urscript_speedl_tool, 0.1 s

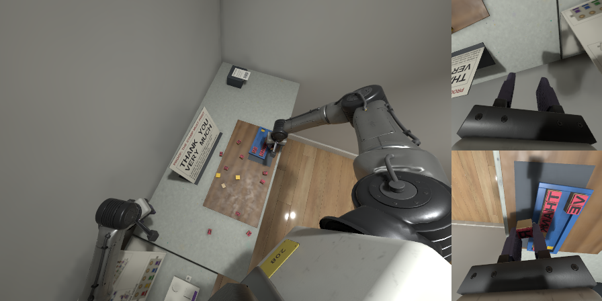R 269 870 375, 5 100 -2, -99 5 13, 23. L -298 668 7, 0 100 0, -77 0 -64, 40. Base. Head -40 69. Camera 965, 0 93 36, 100 0 0

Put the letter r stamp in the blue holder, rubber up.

speedl(in_tool([-0.039, 0.213, 0.008, 0.28, 0.04, 0.75]), a=5) # right
rq_move(255) # right
speedl(in_tool([0.000, 0.000, 0.000, 0.00, 0.00, 0.00]), a=5) # left
rq_move(146) # left
set_base([0.000, 0.000, 0.00])
set_head([0.00, 0.00])
